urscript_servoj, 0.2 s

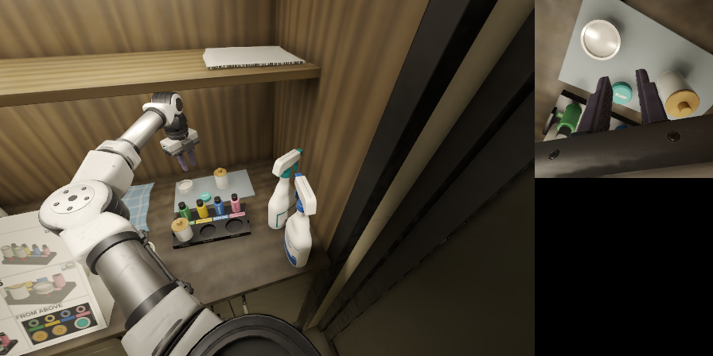R joints -49 99 87 64 83 96 116, 855 180 207, 1 0 -100, 74 -67 1, 26. Torso joints 649. Base. Camera 253 -13 648, 74 -12 -67, -16 -99 0
servoj([-0.8564, 1.7241, 1.5214, 1.1243, 1.4531, 1.6717, 2.0233])
rq_move(195)
set_torso([0.649])
set_base([0.000, 0.000, 0.0000])

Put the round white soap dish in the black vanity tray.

servoj([-0.8821, 1.6944, 1.5495, 1.0809, 1.4803, 1.6395, 2.0111])
rq_move(102)
